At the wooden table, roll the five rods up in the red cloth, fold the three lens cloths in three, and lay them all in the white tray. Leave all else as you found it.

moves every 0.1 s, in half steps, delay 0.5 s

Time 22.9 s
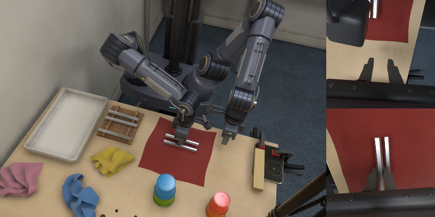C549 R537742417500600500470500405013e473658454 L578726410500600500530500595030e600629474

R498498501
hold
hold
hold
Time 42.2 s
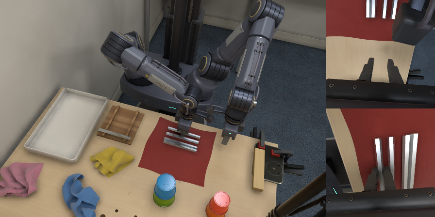C549 R541746428499600500469500405013e474657455 L578726410500600500530500595030e600629474

R497498495
R496498498
hold
hold
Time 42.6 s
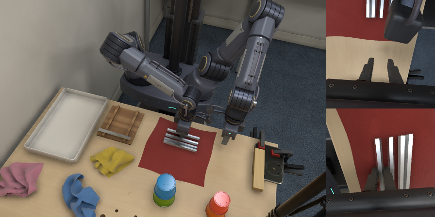C549 R540745426500600500470500405013e473658454 L578726410500600500530500595030e600629474

hold
R500494500502500499500
R500490500
R498482501
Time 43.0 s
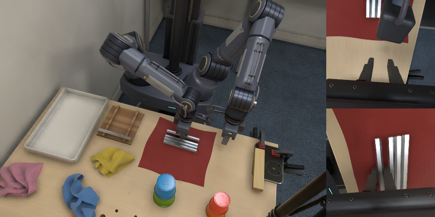C549 R539745424500600500470500405013e473658454 L578726410500600500530500595030e600629474

R498476501
R497478490
R492488479
R489494474
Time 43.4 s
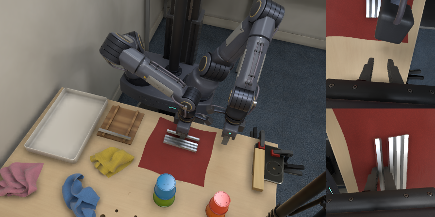C549 R539745424500600501470501405013e472658454 L578726410500600500530500595030e600629474

R488498472
R490498471
R490500471
R491502477
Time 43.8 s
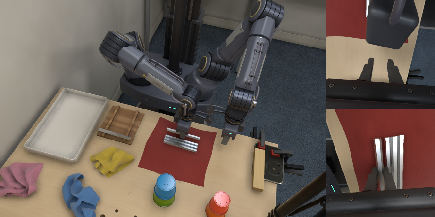C549 R539741421501600501470501404013e472657455 L578726410500600500530500595030e600629474

R493506483
R497506490
R498506497
R498504501
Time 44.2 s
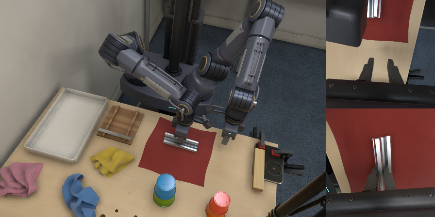C549 R537741416500600501470501405013e472659453 L578726410500600500530500595030e600629474

hold
hold
hold
R499498503500500500510
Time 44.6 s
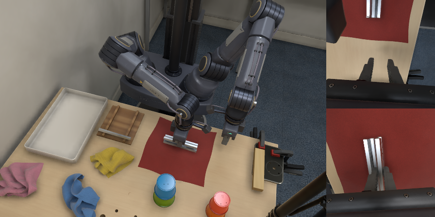C549 R536742413500600501470501405013e472661452 L578726410500600500530500595030e600629474

R499498503500500500505
hold
hold
hold
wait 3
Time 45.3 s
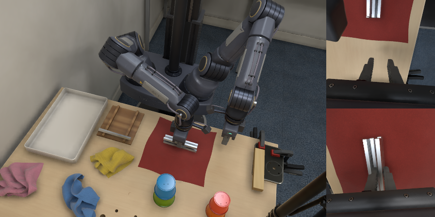C549 R536743413500600501470501405016e472661452 L578726410500600500530500595030e600629474

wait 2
R499492503500500500506
R499484503
R498472504
R493464504
R477462504
